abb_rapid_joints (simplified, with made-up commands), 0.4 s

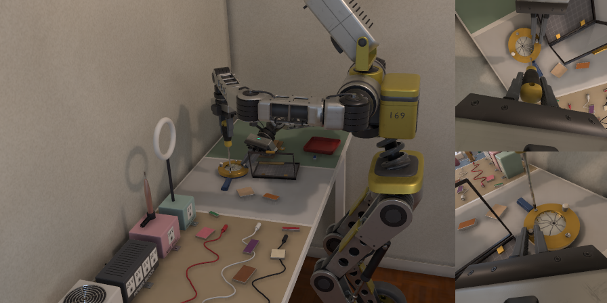R joints 23 32 -40 97 -105 43 -43, 476 -42 39, 37 79 -50, 91 -42 1, 13. L joints 93 8 -89 65 -88 93 -69, 521 15 192, 0 0 -100, -81 58 0, 33. Torso joints 366. Base. Camera -142 1696 949, 33 -84 -42, -94 -33 -8
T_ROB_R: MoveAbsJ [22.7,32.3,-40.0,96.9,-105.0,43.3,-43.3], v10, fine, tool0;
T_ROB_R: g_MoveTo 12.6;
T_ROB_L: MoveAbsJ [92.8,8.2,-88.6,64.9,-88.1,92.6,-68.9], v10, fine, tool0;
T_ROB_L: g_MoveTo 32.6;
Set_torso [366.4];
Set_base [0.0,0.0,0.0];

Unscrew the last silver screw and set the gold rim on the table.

T_ROB_R: MoveAbsJ [22.8,32.1,-40.5,96.2,-105.6,43.7,-42.9], v20, fine, tool0;
T_ROB_R: g_MoveTo 0.0;
T_ROB_L: MoveAbsJ [92.3,7.8,-88.3,64.0,-88.6,92.7,-116.5], v10, fine, tool0;
T_ROB_L: g_MoveTo 0.0;
Set_base [-0.3,0.0,0.0];
